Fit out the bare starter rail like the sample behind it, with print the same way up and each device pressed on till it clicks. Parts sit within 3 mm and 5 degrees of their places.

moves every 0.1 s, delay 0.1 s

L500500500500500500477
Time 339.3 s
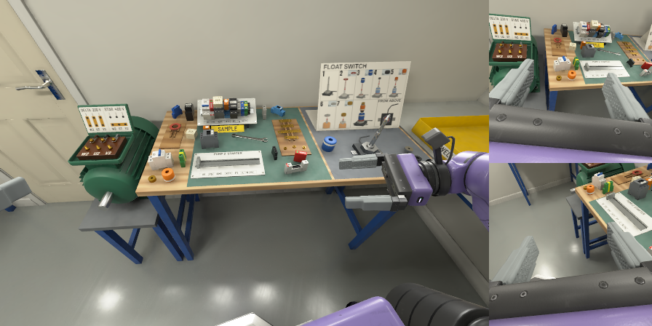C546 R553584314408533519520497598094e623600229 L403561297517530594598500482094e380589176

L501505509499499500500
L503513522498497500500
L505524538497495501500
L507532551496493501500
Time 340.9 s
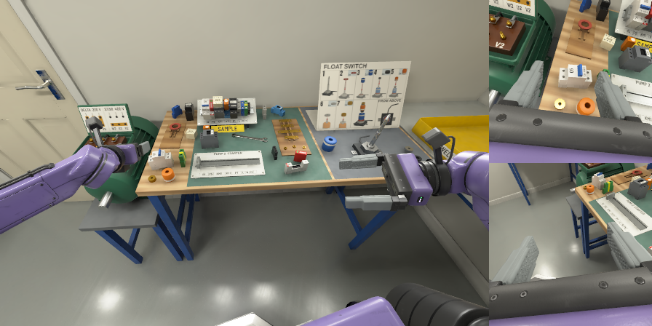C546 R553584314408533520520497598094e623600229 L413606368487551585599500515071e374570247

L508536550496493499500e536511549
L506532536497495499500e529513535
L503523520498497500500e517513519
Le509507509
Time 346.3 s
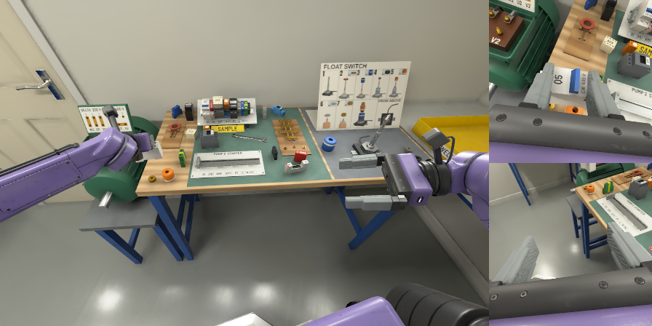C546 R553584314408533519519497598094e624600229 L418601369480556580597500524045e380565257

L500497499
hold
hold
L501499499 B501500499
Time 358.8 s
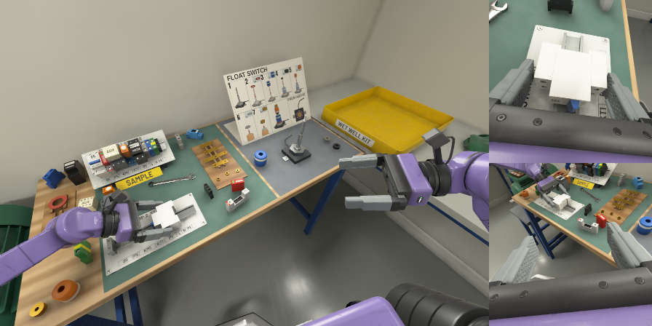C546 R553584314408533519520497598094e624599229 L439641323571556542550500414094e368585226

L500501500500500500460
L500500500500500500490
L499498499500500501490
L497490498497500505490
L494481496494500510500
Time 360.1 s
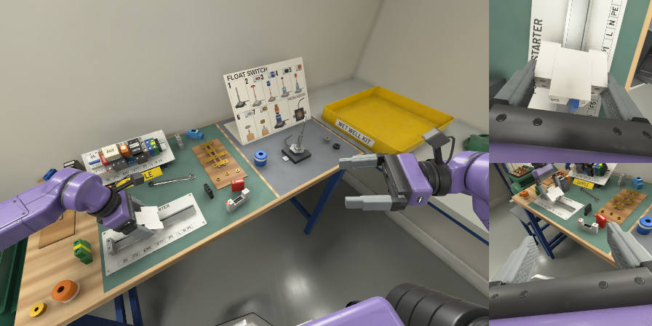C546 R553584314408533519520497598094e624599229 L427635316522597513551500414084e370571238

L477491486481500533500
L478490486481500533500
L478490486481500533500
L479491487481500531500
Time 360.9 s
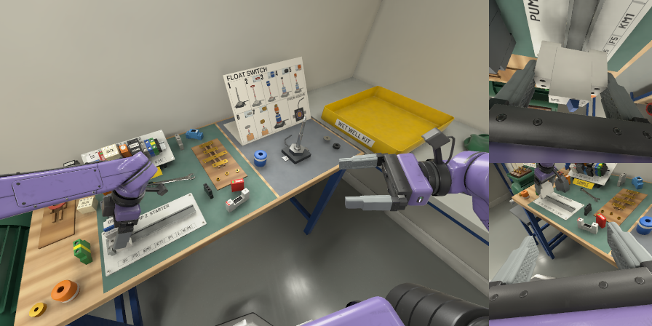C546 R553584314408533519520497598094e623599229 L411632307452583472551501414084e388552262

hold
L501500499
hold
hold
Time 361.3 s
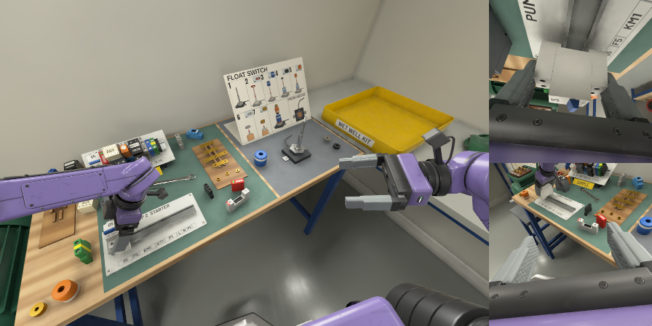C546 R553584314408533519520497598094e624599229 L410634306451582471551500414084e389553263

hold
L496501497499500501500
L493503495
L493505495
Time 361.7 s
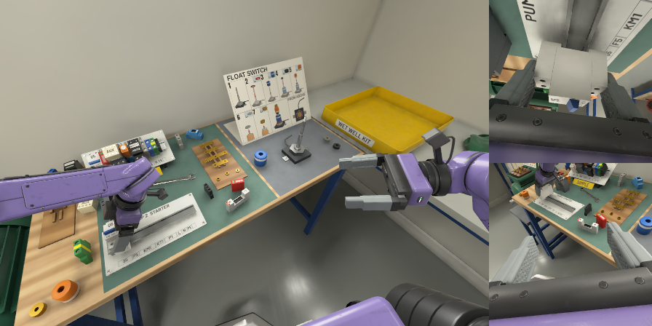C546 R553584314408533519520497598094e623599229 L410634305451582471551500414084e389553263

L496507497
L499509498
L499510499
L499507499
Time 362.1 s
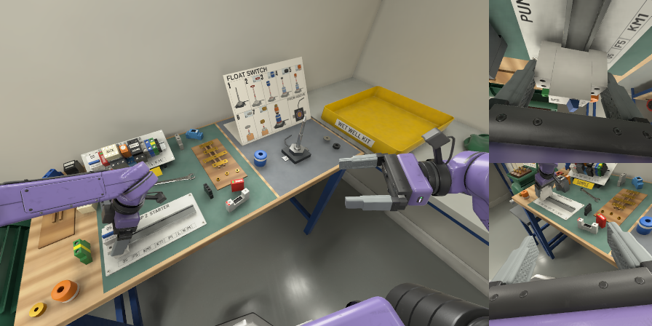C546 R553584314408533519520497598094e623599229 L408637304451582471551500414084e388554262

hold
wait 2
L498505499
L498508499
L498511499
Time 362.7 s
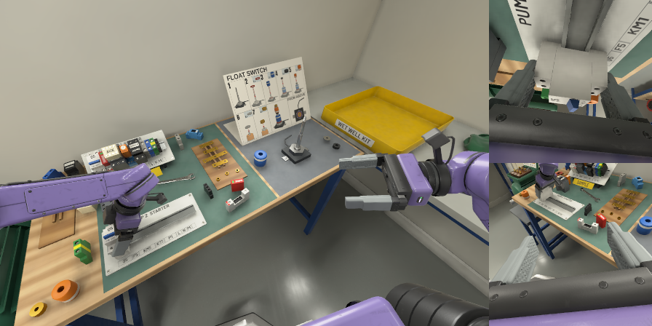C546 R553584314408533519520497598094e623599229 L408638305451582471551500414084e388555263

L498514499
L498514499
hold
hold
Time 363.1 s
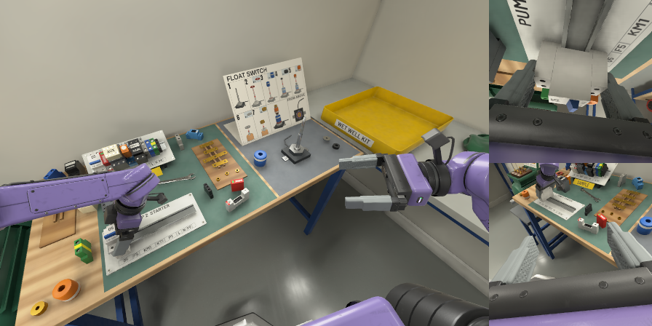C545 R553584315408533519520497598094e623600230 L408638306450582471551500414084e388556265

L499507499
L499502499
L499500500
L500498500
hold
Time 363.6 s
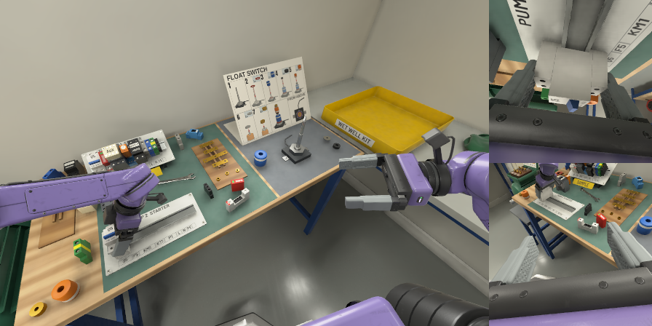C546 R553584314408533519520497598094e623599229 L409638305451582471551500414084e388555263

hold
L500499500500500500500
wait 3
L500500500500500500510
hold
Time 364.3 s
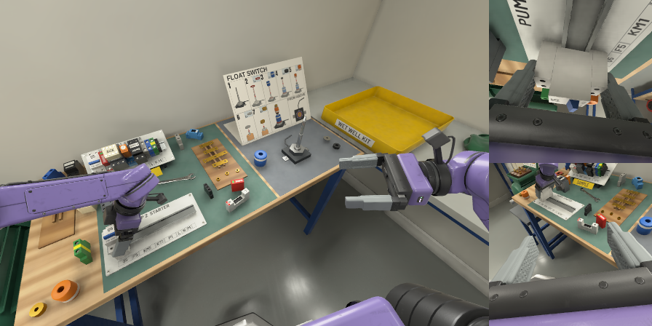C546 R553584314408533519520497598094e623599229 L409638305451582471551500414084e388555263

R499499500 L500499500
R489491502501498504500 L500488500
R476480505501495510500 L500472500
R462468508501493516500 L497457500502497498500
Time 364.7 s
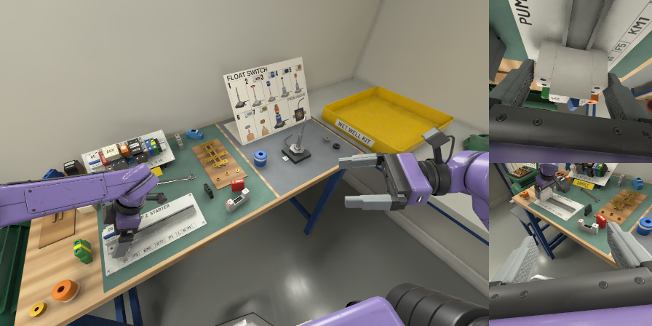C546 R552583315407532519519497598094e624599230 L409637305451582471551500414094e388554263

R453461511500493520500 L492451501504494494500
R446458513499494522500 L484461502508488487500
R443459515496495522500 L477476503513484482500
R442464517493498519500 L472489504516480480500
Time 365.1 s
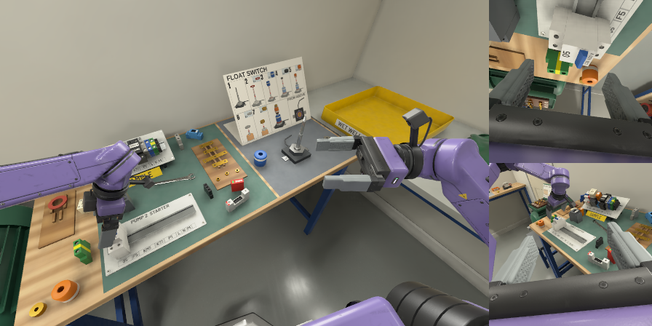C546 R535570318401510510510500599094e627597245 L406621305459587472557501418094e384547254

R442472520490501516500 L470493505518480480500
R442484522488505512500 L470494506520479482500
R444496525486508508500 L471493506521479483500
R445512525485511501500 L471492507523479484500
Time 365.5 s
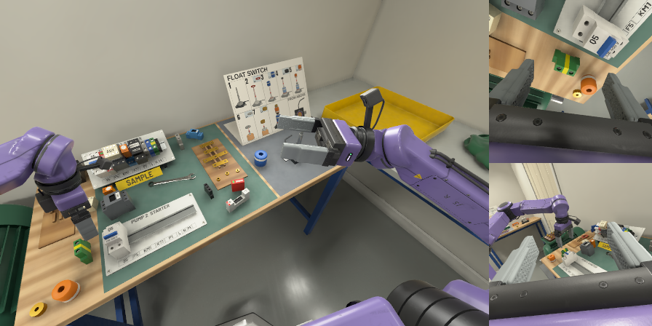C546 R514559325401490509508513599094e628586265 L396617307488598486576500435094e373555236

R448525525485513495500 L469491508524480486500
R453540523485514489500 L468490509525480488500
R459550520486514485500 L468490508525480489500
R467558516488514481500 L467489509526480491500
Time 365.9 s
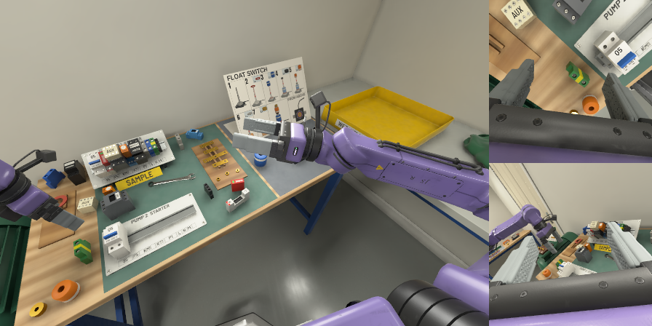C546 R495566334403497525522530593094e623570282 L385614310507598516591501458094e368566218

R475562512490515478500e470468533 L466489509526480492500
R484565508491514475500e468465528 L465488509527480494500
R493568505492514473500 L464488508527480496500
R503567503494513471500 L464486507527480498500
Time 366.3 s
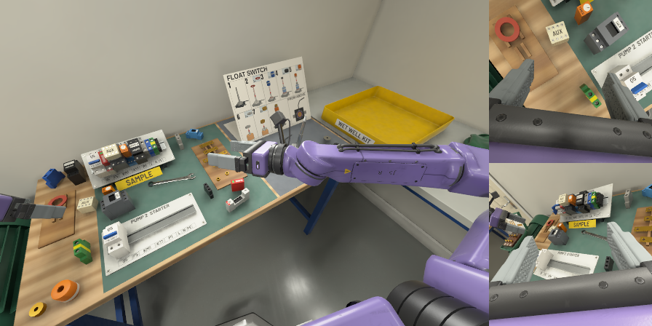C546 R484591339414530541549533581094e609555297 L370609314507584554599500486094e368577200

R512565501496512470500 L466486506526481500500
R520561500497511469500 L476490504519487500500
R526557498498510469500 L488495502510493500500
R523550498498508475500 L496498501503498500500
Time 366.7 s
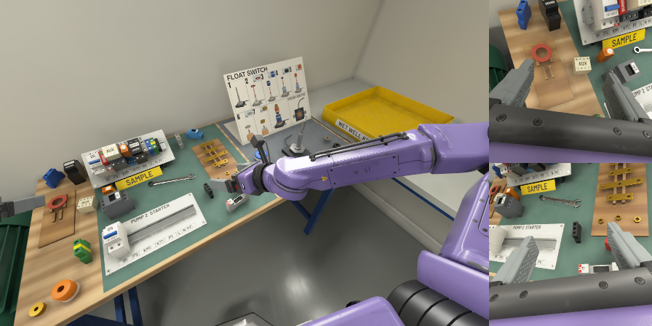C546 R487612340434557549568517571094e599545302 L360605316495566575600500506094e371583192

R517542498499505484500e471490512
R509529499499502492500e483500510
Re492501505
L501500500
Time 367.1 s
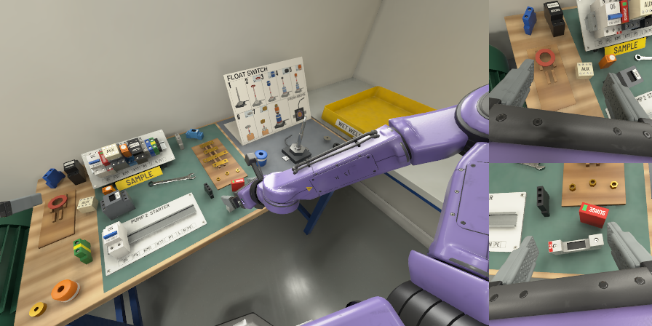C546 R494628339454572552575500566094e588540306 L359605316494564576600500508094e371583191

hold
hold
R497507504500501500500
R496514507
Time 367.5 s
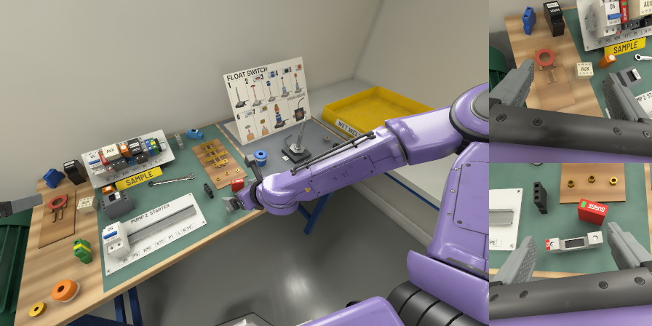C546 R494629339454572552575500566094e587541306 L359605316494564576600500508094e371583192

R496519506
R498520503
R499521500
R500520500
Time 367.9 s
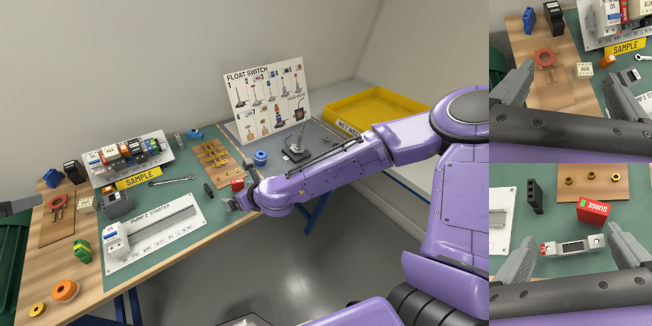C546 R493635341455572553576500565094e585544310 L359605316494564576600500508094e371583191

R500515500
R500508500500500501460
R500503500500500501460
R501501499500500500490
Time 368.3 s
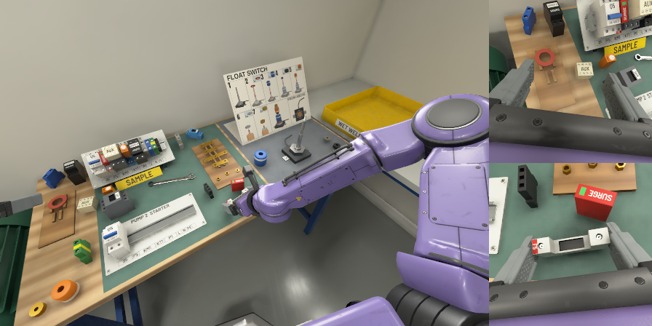C546 R493641341455572553576500565087e584549312 L359605316494564576600500508094e371583192

R501501500500500500490
R500498500500500500490
R497485501
R492469503
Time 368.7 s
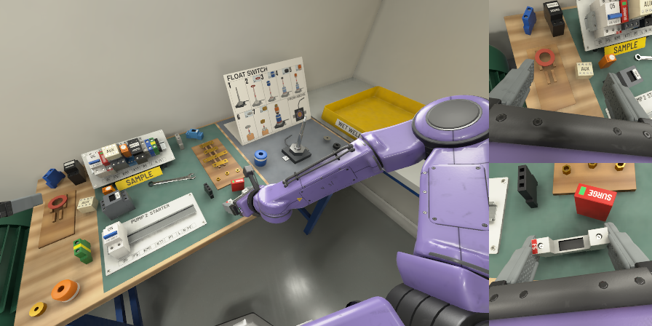C546 R493641341455572553576500565087e584549312 L359605316494564576600500508094e371583192

R481452506500499500500
R469446508500497500500
R454451506500491500500
R443463502500484500500e463475495
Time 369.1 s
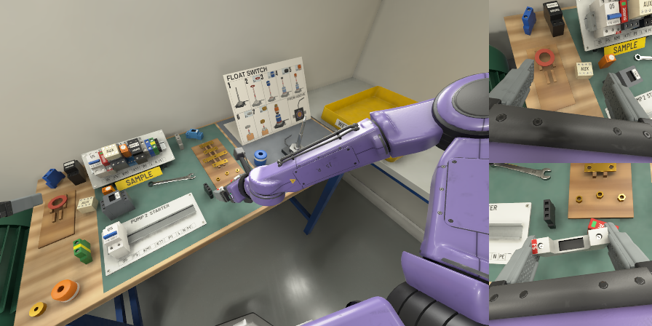C546 R485624344453572552574500567087e581539308 L359605316494564576600500508094e371583192

R436478497500477500500
R434488493500473500500
R437495489500472500500
R440497488500472501500
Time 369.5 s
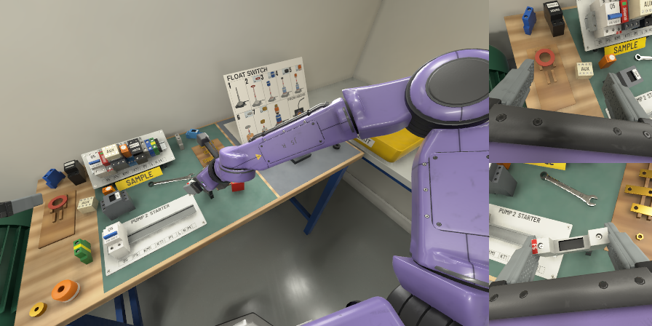C546 R462616342441572536552500585087e566532307 L359605316494564576600500508094e371583192

R442499485500471501500
R443500482500469501500
R446501478500468501500
R449501475500467501500
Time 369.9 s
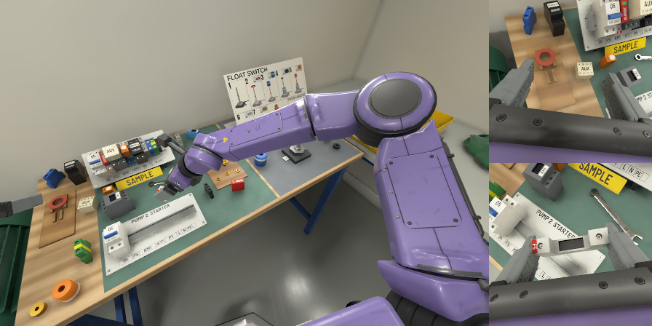C546 R437616335432572509512499599087e553547316 L359605316494564576600500508094e371583191

R453501470500467501500
R456502466500467501500
R461507463499467501500
R465514460499468500500
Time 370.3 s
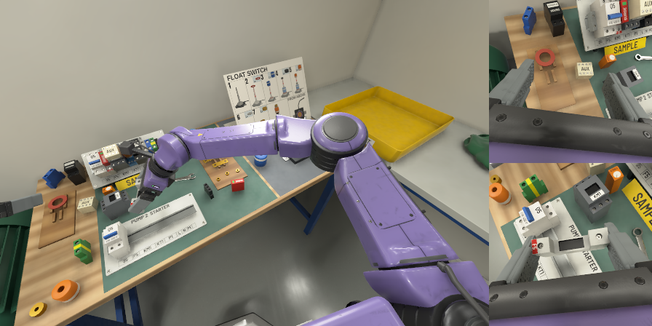C546 R422616325433572483475499597087e543561320 L359605316494564576600500508094e371583192

R479529462500476500500
R493543466501486501500
R502547477501494501500
R503540486
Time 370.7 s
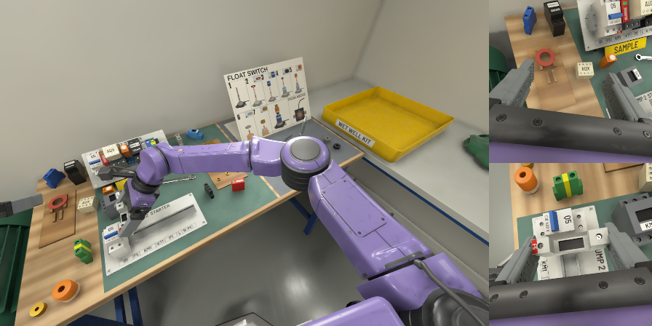C546 R415628311440572465450500586087e531573317 L359605316494564576600500508094e372583192

R501525495
hold
hold
hold
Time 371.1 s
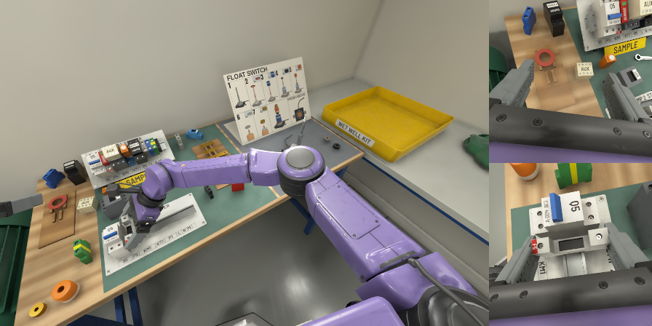C546 R415637309440572465449499586087e530579317 L359605316494564576600500508094e371583191

hold
hold
R496501496e496496498
R493503493499500500500
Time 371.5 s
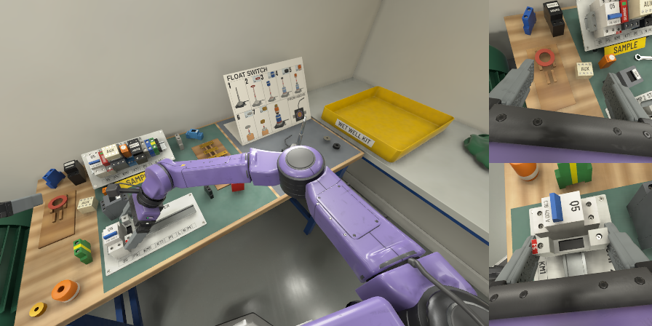C546 R415636309440572465449499586087e530579317 L359605316494564576600500508094e371583191

R492505492
R492507492
R492510493
R493513493
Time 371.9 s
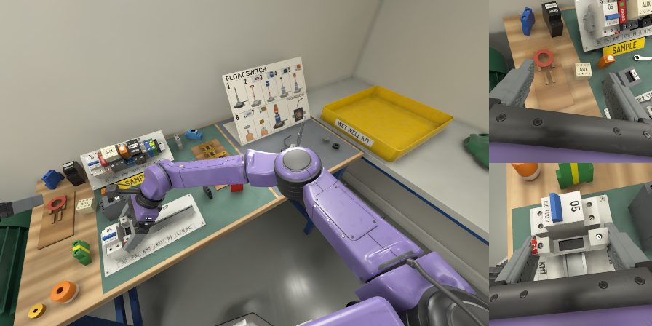C546 R414637308441571463447501585087e527580316 L358605316493564576600500508094e370583191

R492512493 L497501498
R497505498
L501499501
hold
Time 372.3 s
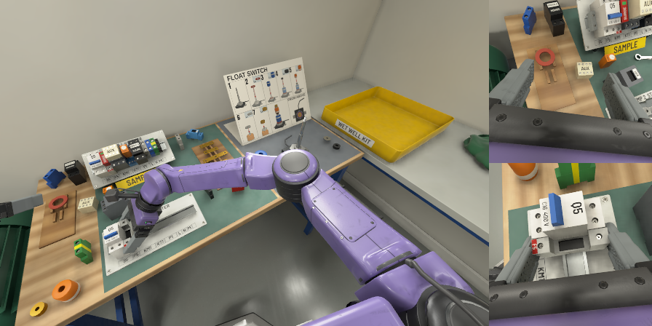C546 R413640308440572464449500586087e527581316 L359605316494564576600500508094e371583191

R498502498500500499500
hold
hold
R498505499
R498509499
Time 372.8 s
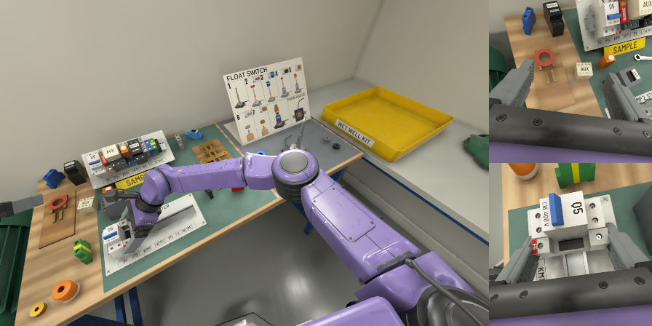C546 R413640308440572464449500586087e527581316 L359605316494564576600500508094e371583192

R499512499
R499516499
hold
hold
